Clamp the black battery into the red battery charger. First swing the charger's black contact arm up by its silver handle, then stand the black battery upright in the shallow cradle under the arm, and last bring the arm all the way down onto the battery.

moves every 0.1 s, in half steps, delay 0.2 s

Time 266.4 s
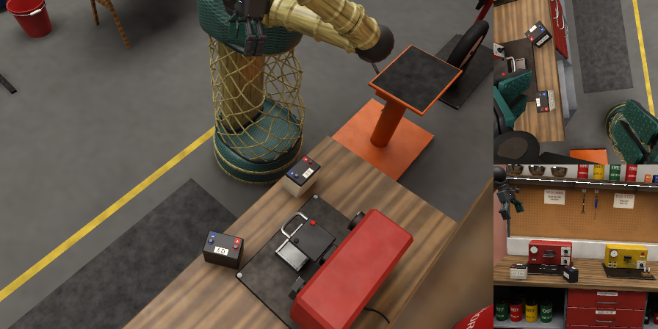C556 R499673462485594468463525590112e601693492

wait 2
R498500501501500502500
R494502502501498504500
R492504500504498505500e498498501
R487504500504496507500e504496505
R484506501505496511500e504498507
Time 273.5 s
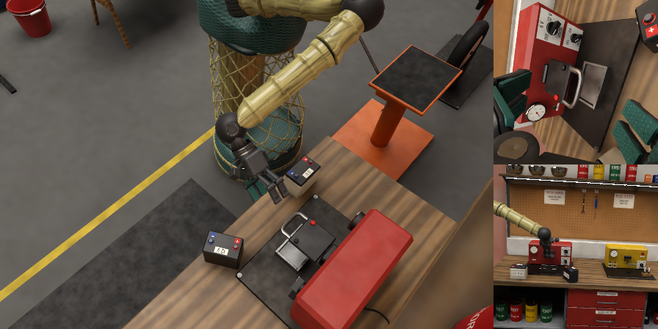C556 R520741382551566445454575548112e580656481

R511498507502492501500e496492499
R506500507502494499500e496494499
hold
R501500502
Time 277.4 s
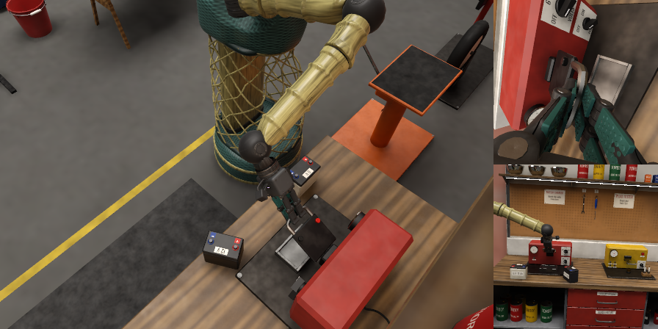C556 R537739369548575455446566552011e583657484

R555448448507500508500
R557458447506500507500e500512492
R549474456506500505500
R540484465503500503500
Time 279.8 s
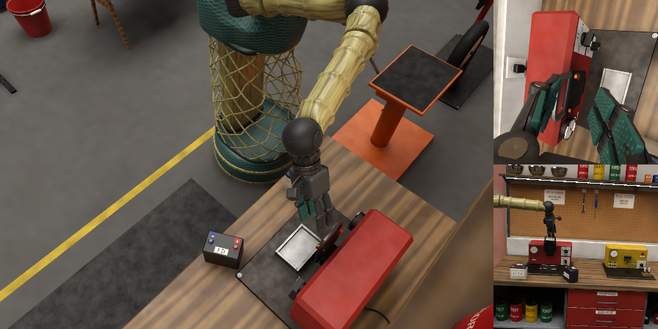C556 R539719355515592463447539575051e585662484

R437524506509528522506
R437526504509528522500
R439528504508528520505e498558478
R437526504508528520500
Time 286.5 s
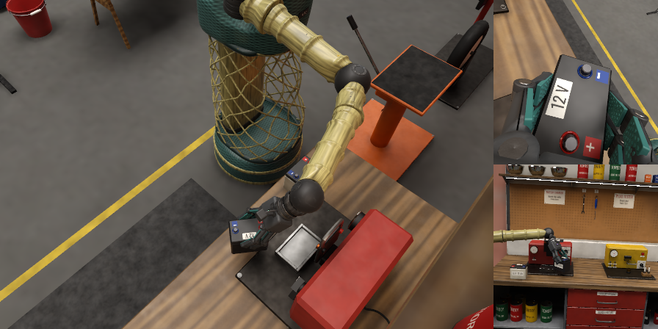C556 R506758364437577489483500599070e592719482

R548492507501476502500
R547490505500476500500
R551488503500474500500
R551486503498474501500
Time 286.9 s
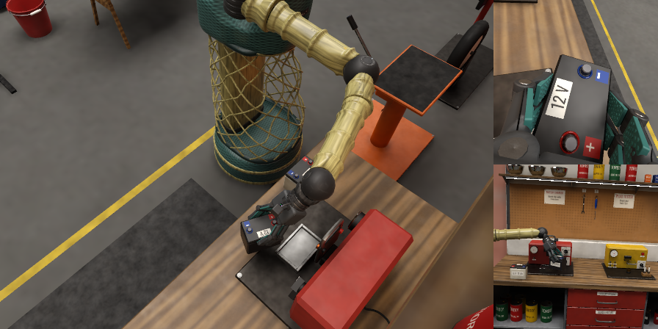C556 R516758365441577476462499593070e599718490

R552488499498476501500
R551488497500476500500
R553490495500474500500
R555490496500474500500
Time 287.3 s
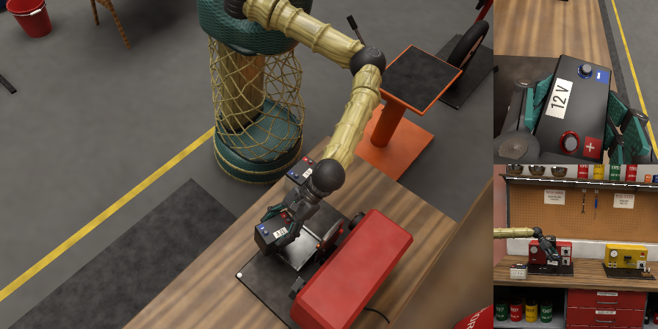C556 R527758364446577465445500583070e604715496

R555492496500476500500
R549496498498482501500
R546504499498486501500
R534508500501490502500
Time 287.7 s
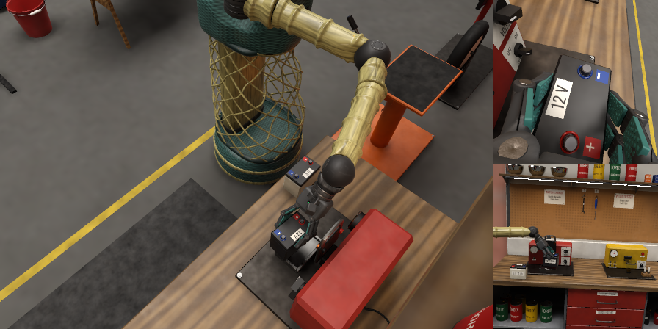C556 R537758363453577457432500573070e608712501

R523504501
R511498503
hold
hold
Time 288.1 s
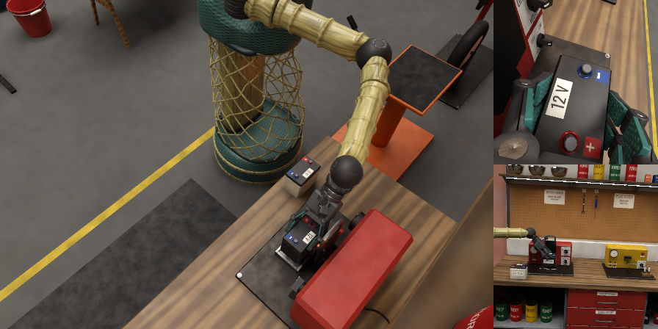C556 R544762362455577455428499569070e608714503

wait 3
R502488506
R500486506
hold
hold
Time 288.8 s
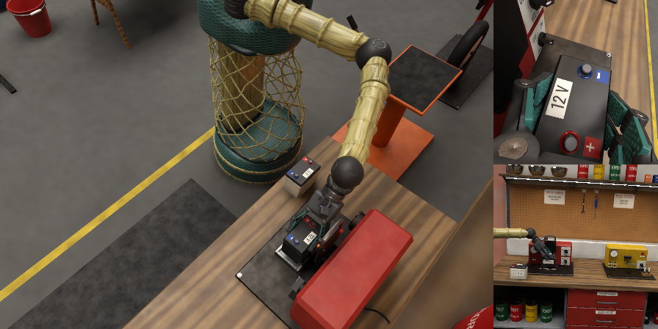C556 R543762362455577455428499569070e608714503

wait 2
R502494506
R502496506498500499500
R504498505
R504498505
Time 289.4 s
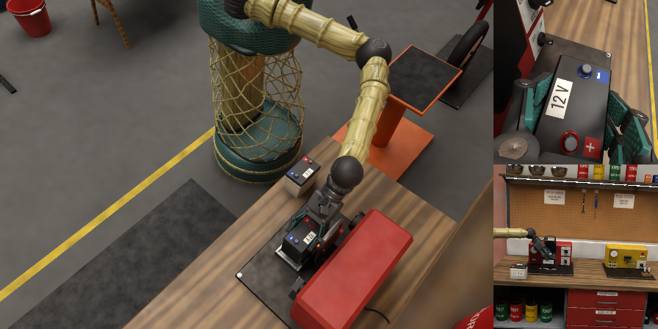C556 R543762362455577454428500569070e609714503

R502500506
R501500504
R501498504
R501498504
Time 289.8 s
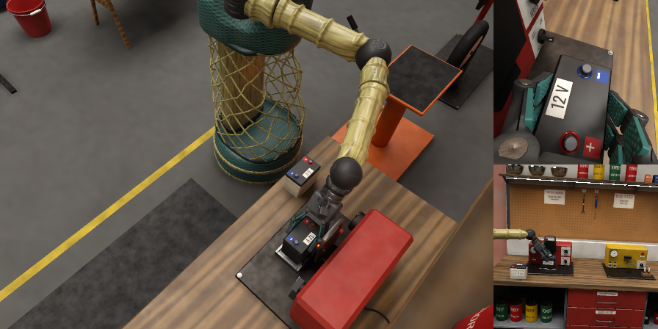C556 R543765362456577454428500569070e608715503

R502500506
R502500506
R502498506
R501498504
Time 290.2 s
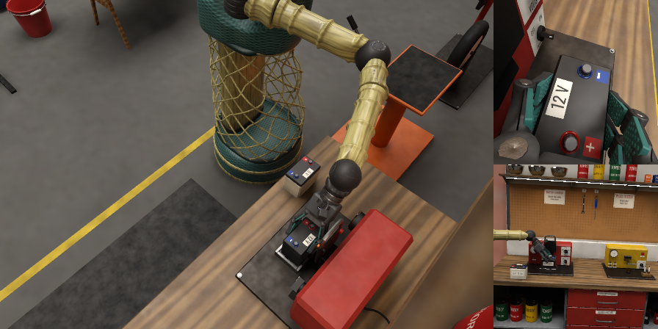C556 R543767362456577454428500569070e608716503

R501500504
R501504504
R501492504
hold
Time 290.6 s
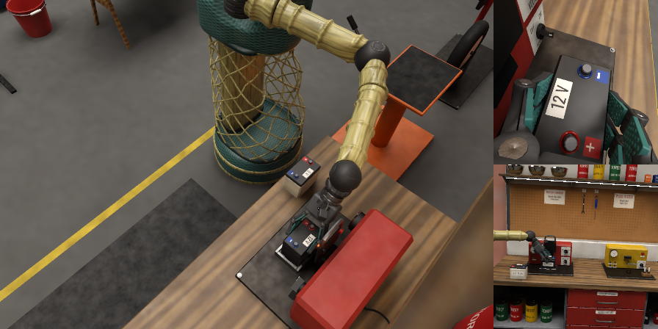C556 R544767362455577454428500570070e608717503

hold
hold
hold
hold
R501490504
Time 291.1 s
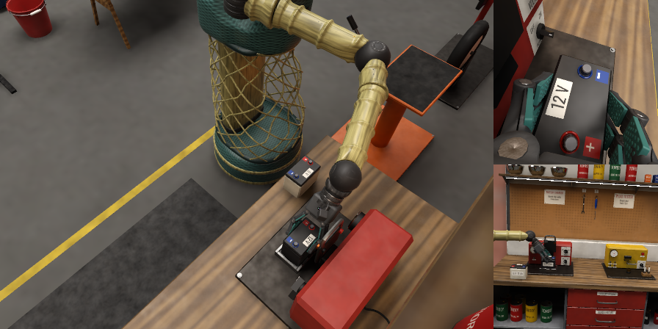C556 R543767362455577454428500570070e608716503

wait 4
R501498502500500500513
hold
hold
hold
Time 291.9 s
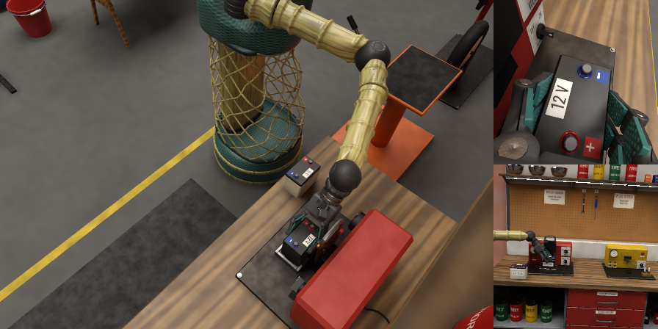C556 R543767362455577454428500569083e608716503

R501494504
R505476511
R509450516499498496497
R512426519500498492500
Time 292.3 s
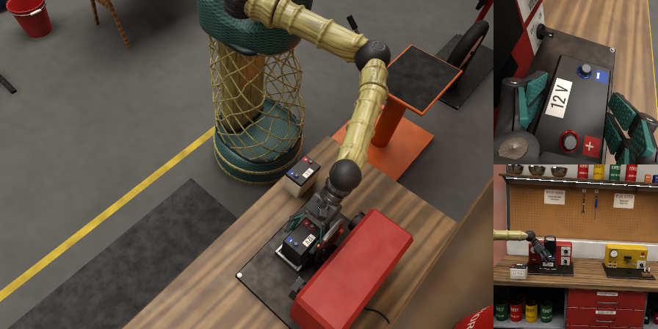C556 R544766363455577454428500569083e609715504

R505416515503496482489
R494422508505494474500
R484428501505494467492
R482430497506492465500
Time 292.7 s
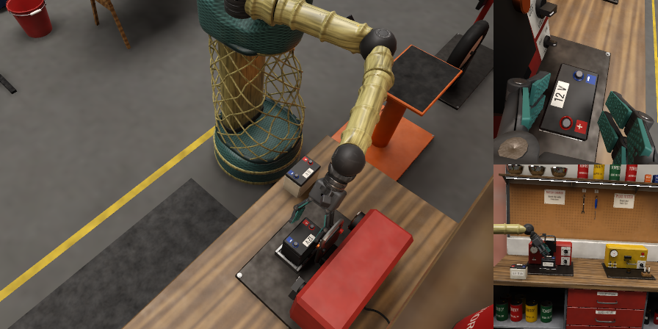C556 R545750366464581453426506567072e610698504

R485430498506492465493
R485428498504492465500e457404469
R492430494504492465493e453410468
R501436489506492465500e445414464
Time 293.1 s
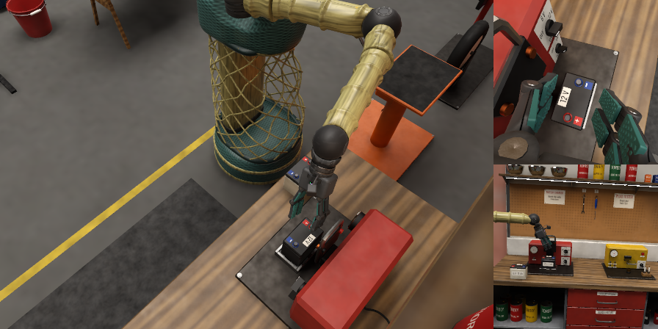C556 R542735366489589455427523564056e602676498

R513442480506492465495e443424465
R527448471506492465500e442436465
R538456466504492463494e441446463
R544464460504492465500
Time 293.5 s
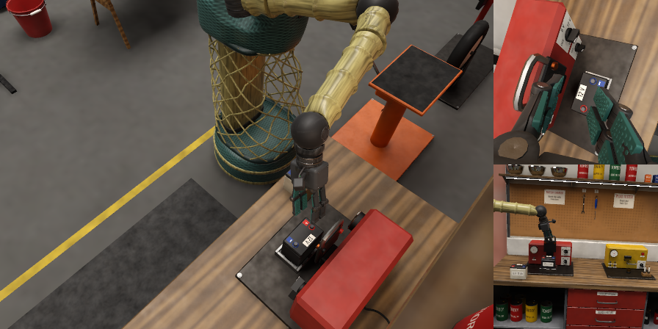C556 R545721361518590460432541561043e591660491

R544486460504492472500
R538518466501496483500
R529536472500498492500
R522536483
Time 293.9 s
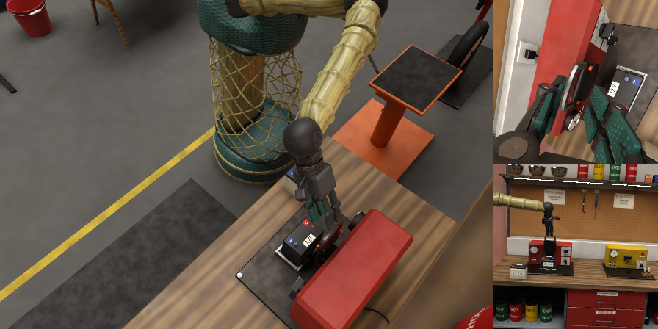C556 R552717354537586463438552559036e581655484

R512522490
R504510499
hold
hold
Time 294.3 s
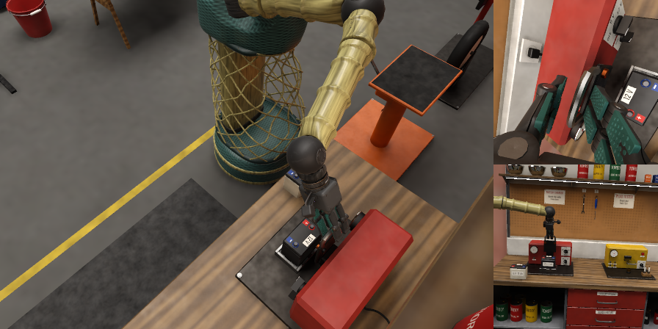C556 R556723350539585464439553558036e581658481

R502500501500500500472
hold
hold
hold
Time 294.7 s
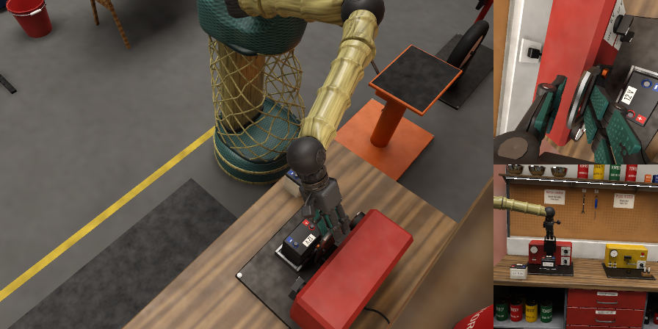C556 R556724350539585464439553558032e581658482

R499498502500500500496
hold
R501498502500500500496
hold
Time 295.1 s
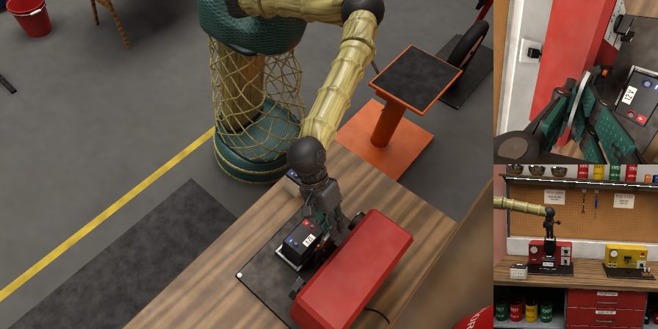C556 R556724350539585463439553558011e581658482

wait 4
R500498500
R500500500
hold
hold
R489502512498500499500
R476506526495500497500
R460514541494500495500
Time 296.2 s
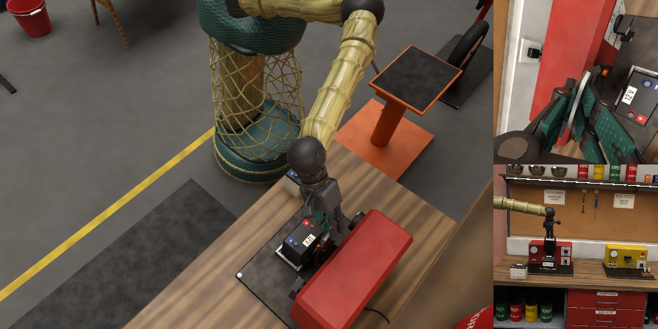C556 R556724350539585463439553558011e581658482

R450522550494500493500
R447534553491500492500
R448544551492500494500e503498503
R455554545494500493500e501508496
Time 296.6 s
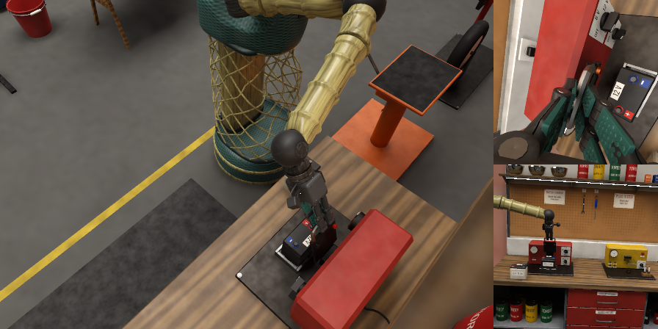C556 R546728361545579458443561555011e581653485

R460562541494500493500e497512489
R467570535493500492500e493518483
R473574527493500492500
R481572520494500493500
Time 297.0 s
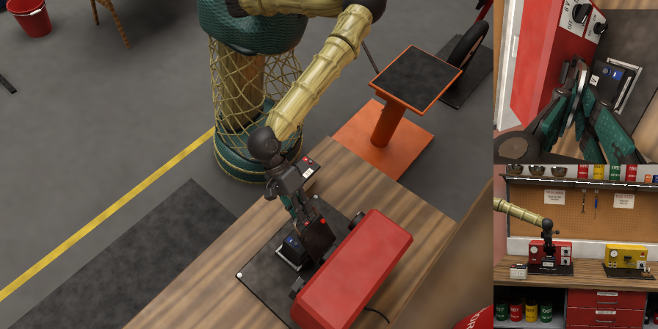C556 R538739369549574453447567551011e581655483

R487562512494500493500
R493546506
R497532505499500498500
R499520502498500499500
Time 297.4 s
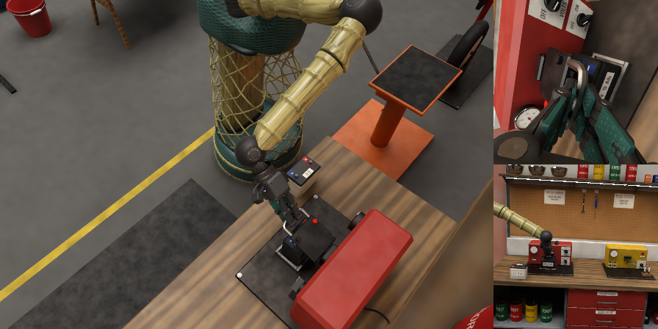C556 R534755372553568449451573547011e579661478

R499516502
R499510502500500500500
hold
hold
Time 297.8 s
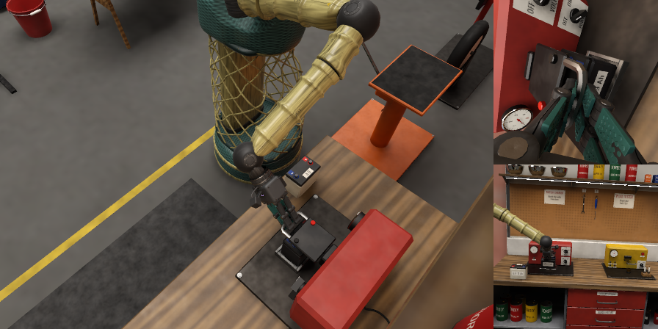C556 R534758372554566448452575546011e578663477

R501502502500500500510
R502500501500500500525
hold
hold
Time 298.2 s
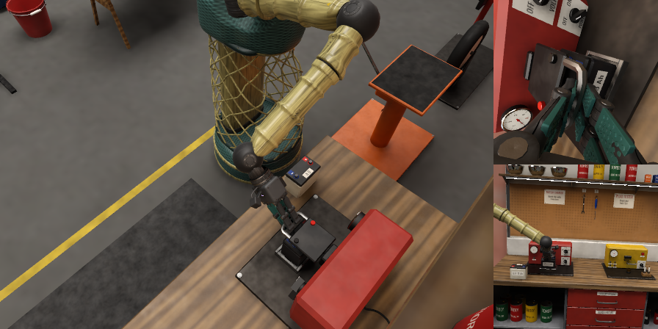C556 R534759372554566448452575546036e578663477

R501496502
R499494502
R491486511
R480472523500500500508
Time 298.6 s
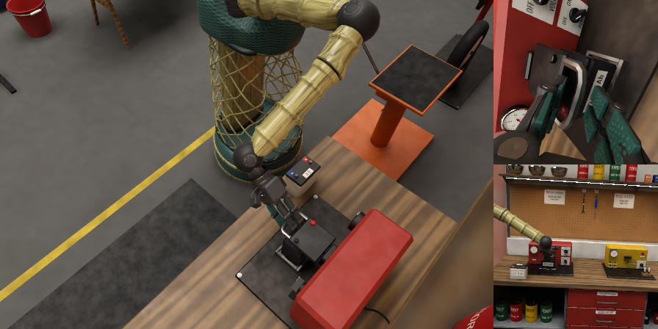C556 R534758373554566448452575546036e578662477

R467450535
R455434545500500500523
R453428545e493456517
R458432542501500502514
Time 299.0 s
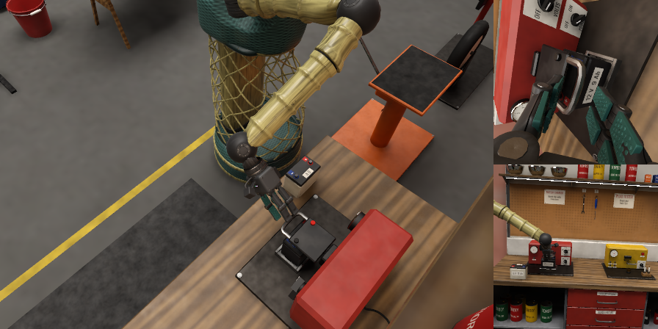C556 R527748379554566448452575546056e577655480

R470446532
R479464521
R488482510
hold
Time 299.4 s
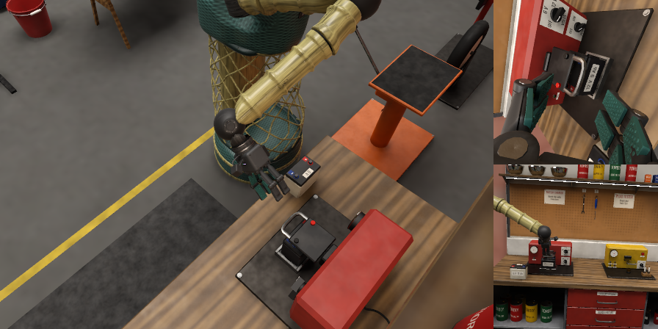C556 R519736387553567448452575546070e576648483

R500500500
hold
hold
hold
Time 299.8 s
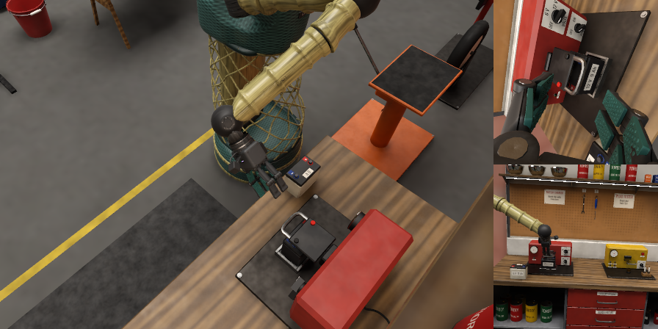C556 R519736387553567448452574546070e575647483

hold
hold
hold
hold
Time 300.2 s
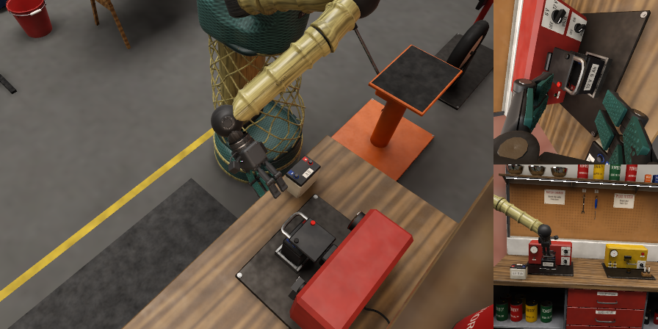C556 R519736387553567448452574546070e575647483

hold
hold
hold
hold
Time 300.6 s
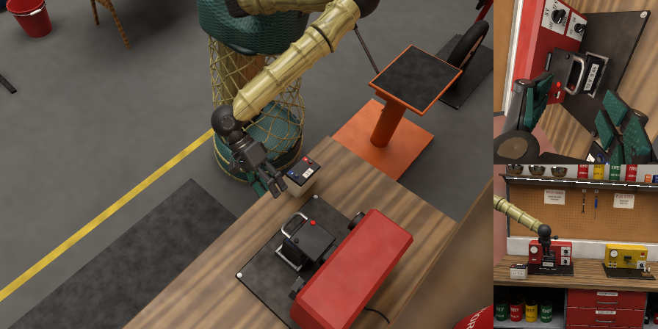C556 R519736387553567448452574546070e575647483

done
